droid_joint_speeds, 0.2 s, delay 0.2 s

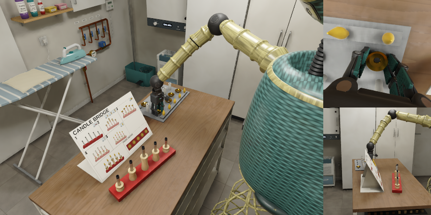R joints 106 34 34 91 -72 -45 53, 784 -290 27, 0 -1 -100, 18 98 -1, 47. Torso joints 804. Base. Camera 142 716 947, 42 -69 -60, -86 -51 -1

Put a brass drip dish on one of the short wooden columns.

[0.24, 0.04, -0.02, 0.11, 0.12, -0.13, -0.06, 0.66, 0.000, 0.000, 0.000, 0.00]
